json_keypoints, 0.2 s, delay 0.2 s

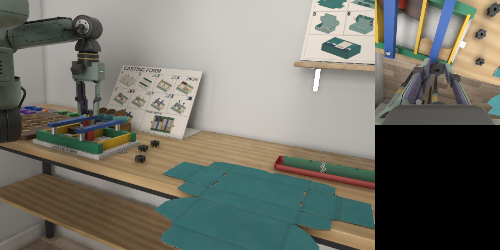R 508 -36 994, 0 -1 -100, 29 -96 1, 31. Base. Camera -207 -740 1173, 87 44 -22, 46 -89 6
{"arm": {"points": [507.8, -35.4, 1113.5, 500.8, -11.7, 993.4, 515.6, -60.4, 993.7]}, "base": [0.0, 0.0, 0.000]}

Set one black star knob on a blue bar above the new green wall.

{"arm": {"points": [498.7, 35.2, 1113.2, 489.6, 38.6, 993.2, 508.0, 30.7, 993.3]}}
